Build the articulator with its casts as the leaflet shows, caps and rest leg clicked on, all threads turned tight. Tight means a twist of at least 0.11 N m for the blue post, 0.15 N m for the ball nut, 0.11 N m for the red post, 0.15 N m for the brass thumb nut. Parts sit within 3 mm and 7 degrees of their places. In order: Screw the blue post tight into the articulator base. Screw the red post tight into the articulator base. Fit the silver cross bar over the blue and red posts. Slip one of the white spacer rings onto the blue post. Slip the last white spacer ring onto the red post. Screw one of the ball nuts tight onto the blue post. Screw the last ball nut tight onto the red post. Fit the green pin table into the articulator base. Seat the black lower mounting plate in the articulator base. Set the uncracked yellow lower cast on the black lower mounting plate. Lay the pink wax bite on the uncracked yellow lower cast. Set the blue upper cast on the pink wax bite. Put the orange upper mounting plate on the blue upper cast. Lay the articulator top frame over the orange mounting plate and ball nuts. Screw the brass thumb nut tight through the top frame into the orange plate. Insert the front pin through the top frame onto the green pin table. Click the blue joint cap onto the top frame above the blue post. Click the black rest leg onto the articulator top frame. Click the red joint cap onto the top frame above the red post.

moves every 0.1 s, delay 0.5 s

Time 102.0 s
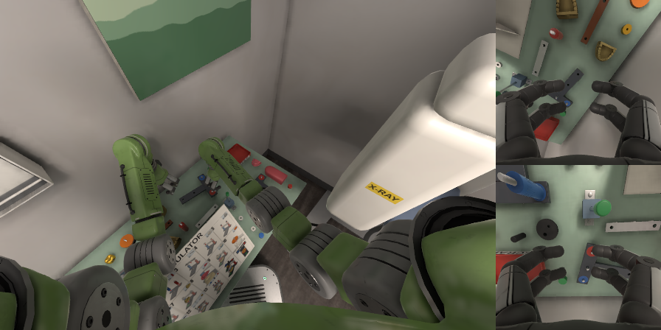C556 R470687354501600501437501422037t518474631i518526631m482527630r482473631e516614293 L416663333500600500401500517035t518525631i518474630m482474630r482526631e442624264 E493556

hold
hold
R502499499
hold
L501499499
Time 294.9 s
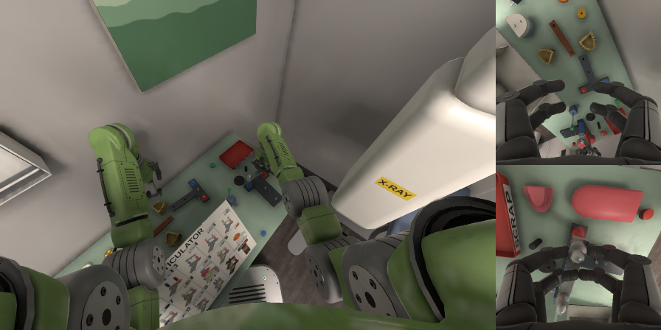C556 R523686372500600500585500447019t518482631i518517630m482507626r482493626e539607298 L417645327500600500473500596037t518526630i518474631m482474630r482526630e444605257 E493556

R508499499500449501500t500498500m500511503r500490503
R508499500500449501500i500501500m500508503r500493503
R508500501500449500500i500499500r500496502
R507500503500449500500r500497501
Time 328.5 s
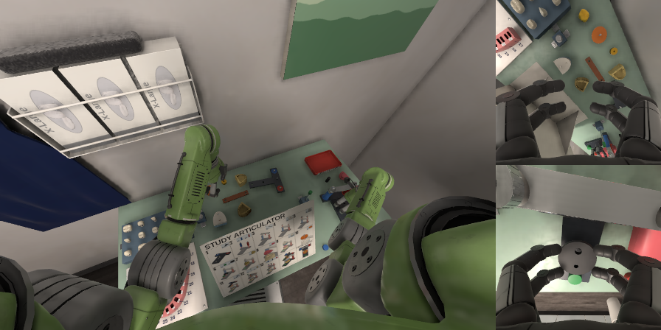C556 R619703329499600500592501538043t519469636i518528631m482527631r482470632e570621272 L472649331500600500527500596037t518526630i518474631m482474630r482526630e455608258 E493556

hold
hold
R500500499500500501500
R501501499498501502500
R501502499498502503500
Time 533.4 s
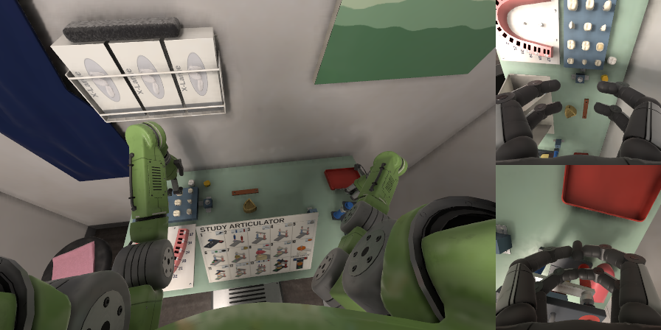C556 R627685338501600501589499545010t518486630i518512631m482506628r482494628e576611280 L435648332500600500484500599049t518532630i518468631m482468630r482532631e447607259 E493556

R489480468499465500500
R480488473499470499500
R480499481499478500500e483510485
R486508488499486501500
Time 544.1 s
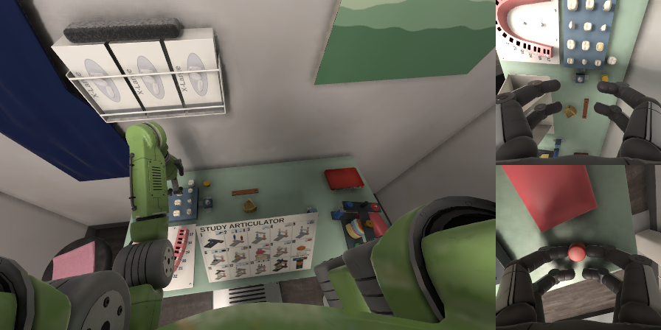C556 R654715280500600500596500474019t518482629i518517629m482510626r482490625e587619260 L435649332500600500484500599049t518532630i518468631m482468630r482532631e447607259 E493556

R490459520500479500500
R487455529500472500500
R484454535500469501500
R484454538500469501500
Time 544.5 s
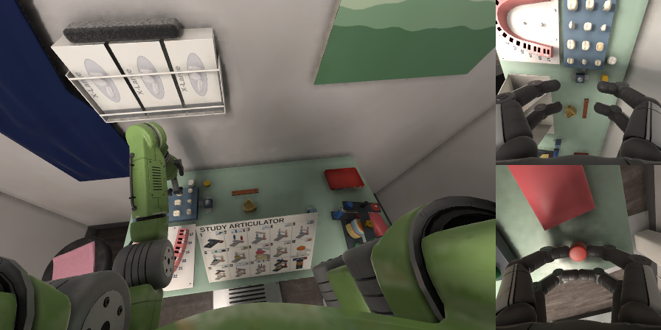C556 R654710281500600500597500477018t518483630i518517630m482506626r482493626e585618260 L434649332500600500484500599049t518532630i518468631m482468630r482532631e447607259 E493556

R483457540500469501500
R483461541500469501500
R483472538500473501500
R485484534501478501500
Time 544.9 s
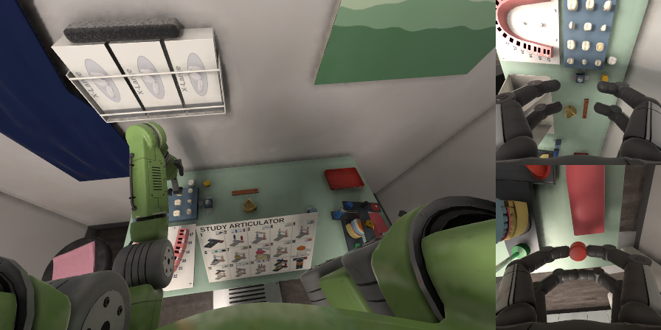C556 R649692292501600500599499513018t518483630i518517630m482506626r482493626e579613262 L435649332500600500484500599049t518532630i518468631m482468630r482532631e447607259 E493556

R489495525501485501500
R493500515500491501500
hold
R499500501501499500500
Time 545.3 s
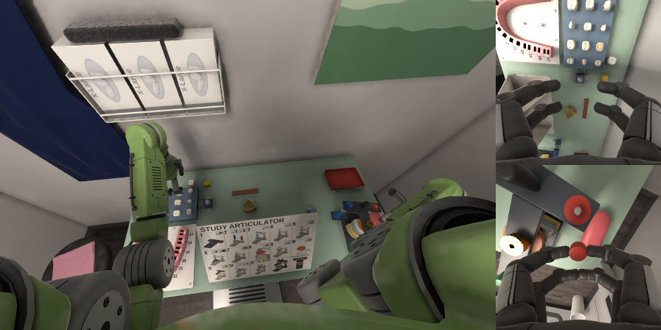C556 R642677308501600499584499553018t518483630i518517630m482506626r482493626e577608267 L435649332500600500484500599049t518532630i518468631m482468630r482532631e447607259 E493556

hold
hold
hold
hold
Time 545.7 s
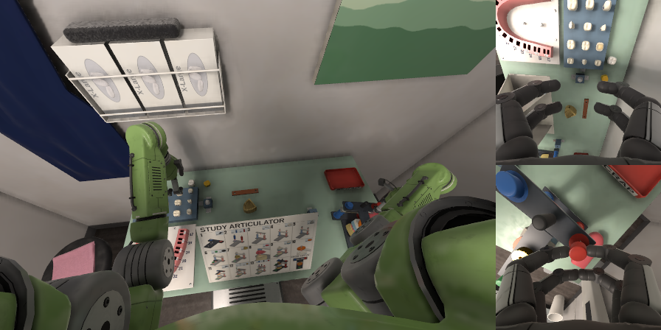C556 R639676316500600500575500566018t518483630i518517630m482506626r482493626e578607270 L435649332500600500484500599049t518532630i518468631m482468630r482532631e447607259 E493556

hold
hold
R499501499
R499502498
R499504499
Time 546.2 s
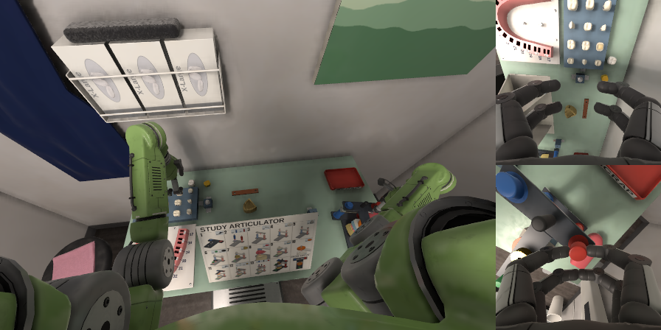C556 R639676316500600500575500566018t518483630i518517630m482506626r482493626e578607270 L435649332500600500484500599049t518532630i518468631m482468630r482532631e447607259 E493556

R500505499
R500505499
R499505499
R499505499t500508497i500486494
R499505499
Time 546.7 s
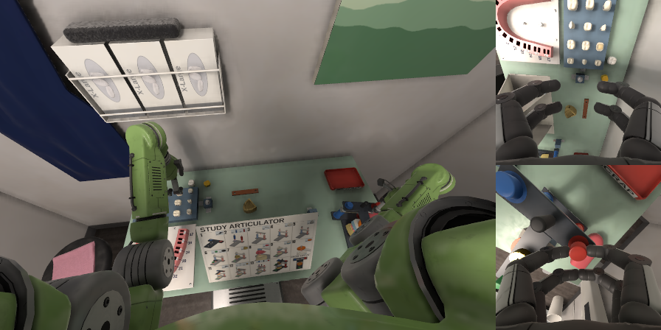C556 R639677316500600500575500566018t518483630i518517630m482506626r482493626e578608270 L435649332500600500484500599049t518532630i518468631m482468630r482532631e447607259 E493556

R499503499
R499502499
hold
hold
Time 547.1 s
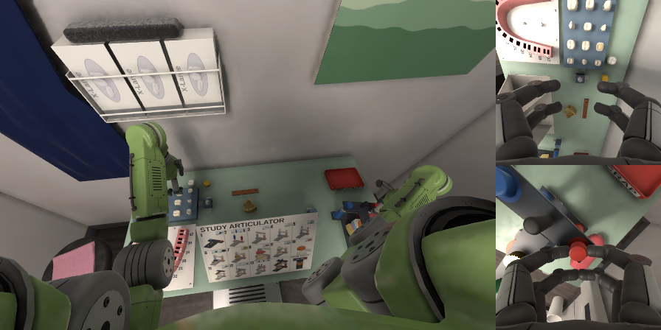C556 R639680316500600500575500566018t518483630i518517630m482506626r482493626e578609270 L435649332500600500484500599049t518532630i518468631m482468630r482532631e447607259 E493556

Rt500506497i500489495r500502499
R499500498499500500500t500503499i500495498m500499500r500501500
Rt500499500i500500501m500501500r500499500
R499500499t500499500i500501500
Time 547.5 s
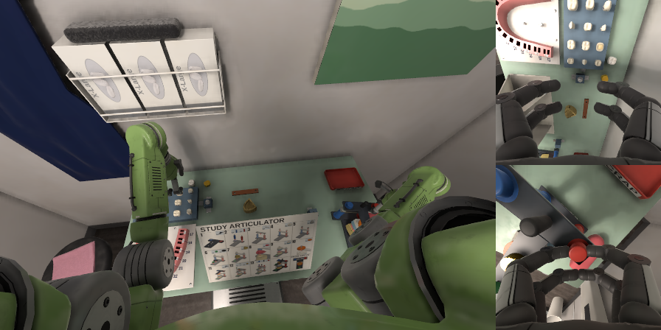C556 R640681316500600501575500566017t518483630i518517630m482506626r482493626e578609270 L435649332500600500484500599049t518532630i518468631m482468630r482532631e447607259 E493556

R499496499t500498500i500501500m500502500r500498500
R500490499t500498500i500502500m500503500r500497500
R500486499t500496500i500504500m500505501r500495501
R499486498t500494500i500507499m500512502r500489502
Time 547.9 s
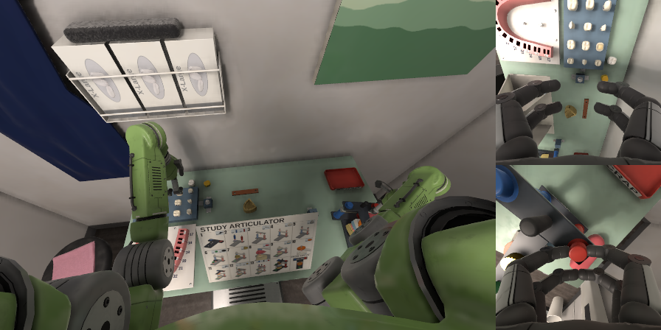C556 R639681316500600500575500566019t518483630i518518630m482507626r482493626e578609270 L435649332500600500484500599049t518532630i518468631m482468630r482532631e447607259 E493556

R499491498t500497500i500504500m500511503r500489503
Rt500499501i500501500m500509503r500491503
Rm500505502r500495502
Rr500497501
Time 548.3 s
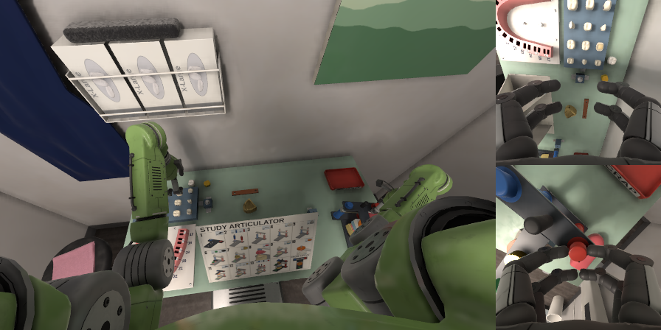C556 R639678316500600500575500566024t518479630i518520631m482510627r482490626e578608270 L435649332500600500484500599049t518532630i518468631m482468630r482532631e447607259 E493556

Rt500507500i500498500m500498501r500502501
Ri500495501m500496501r500504501
Ri500495500m500495500
Rt500503500i500495500m500495500r500505500
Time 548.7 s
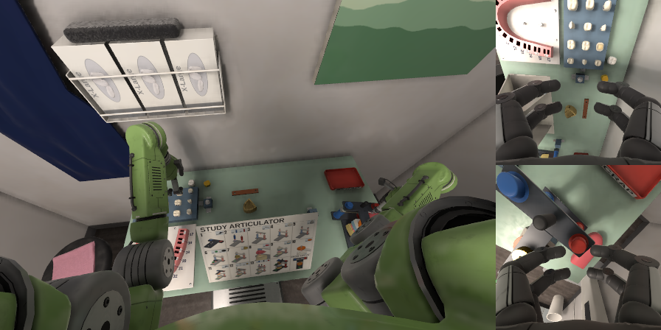C556 R640675316500600500575500566031t518476631i518523630m482521630r482479630e578607270 L435649332500600500484500599049t518532630i518468631m482468630r482532631e447607259 E493556

Ri500495500m500495500r500505500
Rt500502500i500495500m500495500r500505500
Rt500503500i500495500m500495500r500505500
Rt500503500i500495500m500495500r500505500
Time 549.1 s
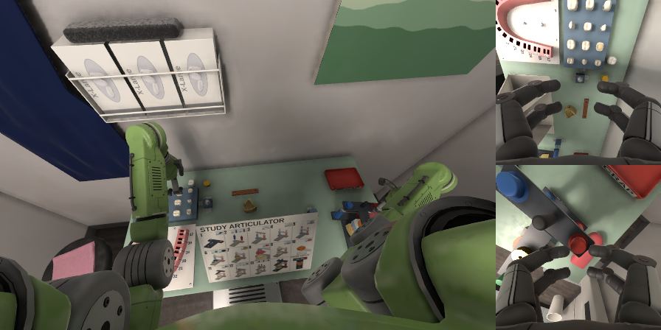C556 R639676316500600500575500566021t518483631i518520631m482519631r482481631e578607270 L435649332500600500484500599049t518532630i518468631m482468630r482532631e447607259 E493556

Rt500504500i500495500m500495500r500505500
Rt500504500i500495500m500495500r500505500
Rt500504500i500495500m500495500r500505500
Rt500504500i500495500m500495500r500505500
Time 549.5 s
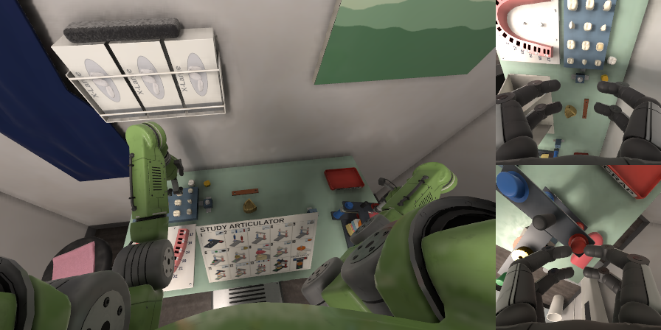C556 R639676316500600500575500566013t518485631i518514631m482513631r482487631e578607270 L435649332500600500484500599049t518532630i518468631m482468630r482532631e447607259 E493556

Rt500504500i500496500
R499501500t500505500
R499504500t500502498i500496498m500495497r500505497
R499507499t500502498i500495497m500494497r500506497
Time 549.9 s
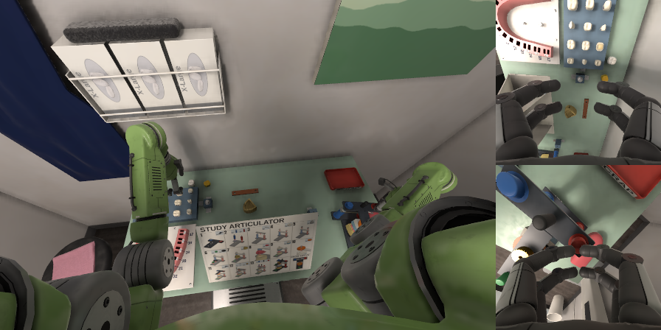C556 R639676316500600500575500566002t518490631i518508631m482507631r482492631e578607270 L435649332500600500484500599049t518532630i518468631m482468630r482532631e447607259 E493556

R499509498
R498511498t500507496i500489494m500488492r500512492
R497513498500500500500t500511494i500483490m500481487r500519487
R497514498t500513492i500480487m500479484r500521484
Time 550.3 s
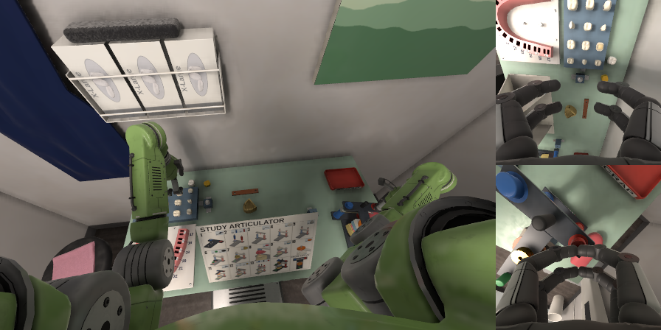C556 R639676316500600500575500566000t518493631i518506632m482506632r482494632e578607270 L435649332500600500484500599049t518532630i518468631m482468630r482532631e447607259 E493556

R498515498t500512493i500481488
Rt500512494
R498514498i500481489
R498509498
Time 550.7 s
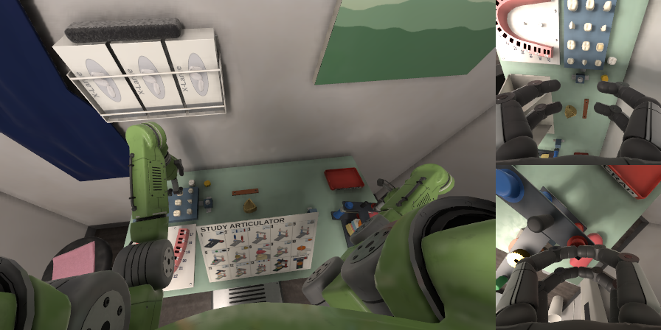C555 R640678317501600501575499566000t518494628i518505628m482505631r482494631e579608271 L435649332500600500484500599049t518532630i518468631m482468630r482532631e448607260 E493556

R499503498
R499497499
R500492499
R500492499
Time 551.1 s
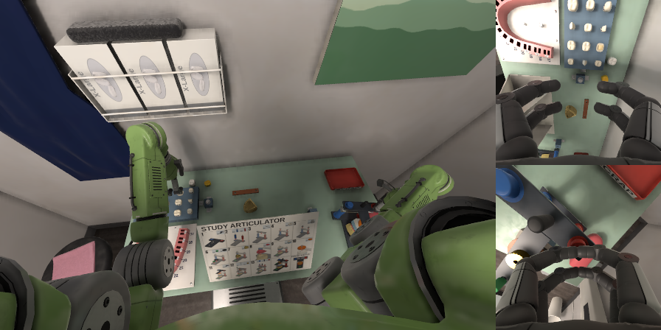C555 R641678317501600502575498566000t518494628i518505628m482505631r482494631e579608271 L435649332500600500484500599049t518532630i518468631m482468630r482532631e448607260 E493556

Rt500512492i500481487
R498497498
hold
Rt500511492m500480485r500521485
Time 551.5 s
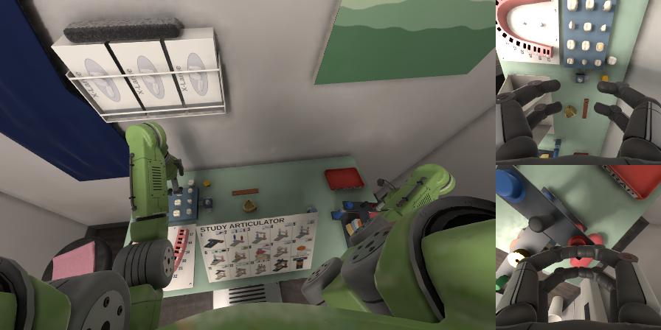C556 R639677316500600500575500566000t518495630i518504630m482505631r482494631e577607270 L434649332500600500484500599049t518532630i518468631m482468630r482532631e447607259 E493556

R500495500t500503501i500492499m500490497r500510497
R500490500500501500500t500478514i500520513m500518512r500482512
R499484502500508500500t500461516i500538515m500540515r500460515
R498480505500516500500t500461512i500543513m500542512r500458512
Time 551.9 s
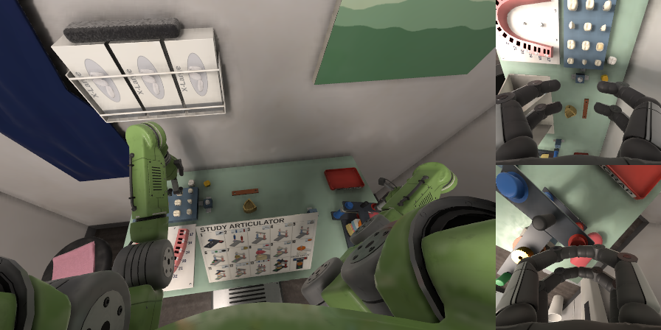C556 R640675316500600500575500566000t518495630i518504630m482505631r482494631e578607270 L435649332500600500484500599049t518532630i518468631m482468630r482532631e447607259 E493556

R498477512500524500500i500529505
R497479518500530500500m500512500r500488500
R497489525500534500500i500504500m500503500r500497500
R497500530500536500500t500500499m500501500
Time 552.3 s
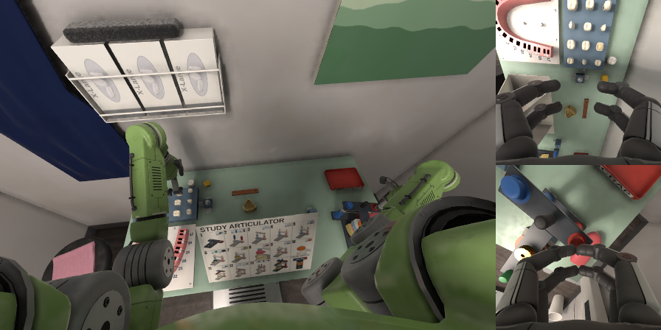C556 R639672317500600500578500563029t518475643i518520641m482520642r482480642e578605270 L435649332500600500484500599049t518532630i518468631m482468630r482532631e447607259 E493556

R497506531500536500500
R497507530501534500500
R496506525501529500500
R497504519501523499500
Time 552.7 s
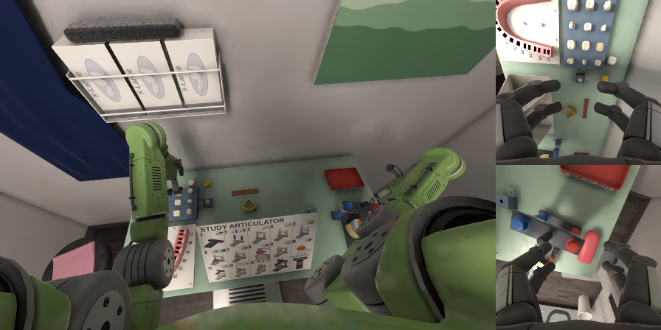C556 R639664324500600500596500526080t518451647i518548647m482548647r482452647e580599275 L435649332500600500484500599049t518532630i518468631m482468630r482532631e447607259 E493556

R497502513501516499500
R498501507501510500500
R498500503500505500500
R499500500
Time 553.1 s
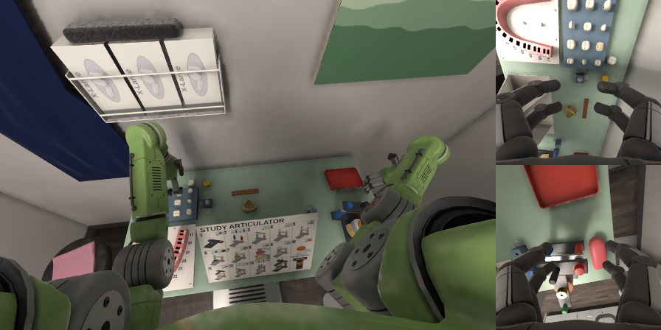C556 R638668337499600499598500478080t518452646i518548647m482548647r482452647e583596283 L435649332500600500484500599049t518532630i518468631m482468630r482532631e447607258 E493556

hold
hold
hold
hold
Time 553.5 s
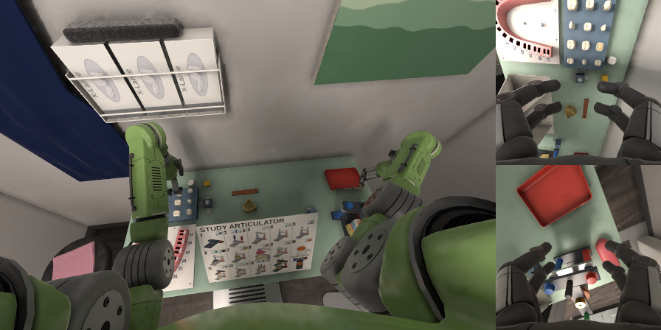C556 R637669341500600500592500462080t518452646i518548647m482548647r482452647e585595286 L435649332500600500484500599049t518532630i518468631m482468630r482532631e447607259 E493556

hold
hold
hold
hold
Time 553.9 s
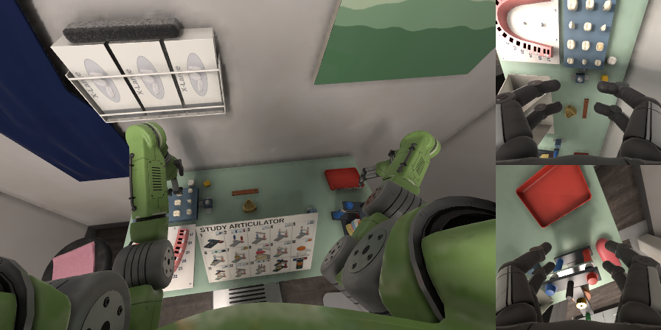C556 R637669341500600500592500462080t518452646i518548647m482548647r482452647e584595286 L435649332500600500484500599049t518532630i518468631m482468630r482532631e447607259 E493556

hold
hold
hold
hold
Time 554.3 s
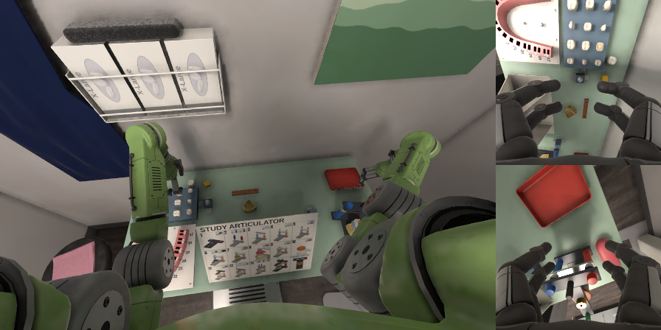C556 R637669341500600500592500462080t518452646i518548647m482548647r482452647e584595286 L435649332500600500484500599049t518532630i518468631m482468630r482532631e447607259 E493556

hold
hold
hold
hold
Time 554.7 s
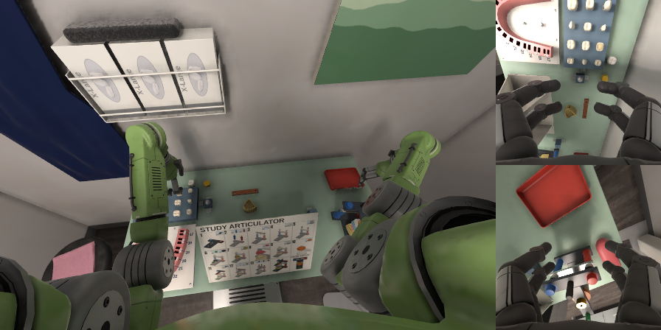C556 R637669341500600500592500462080t518452646i518548647m482548647r482452647e584595286 L435649332500600500484500599049t518532630i518468631m482468630r482532631e447607259 E493556

done
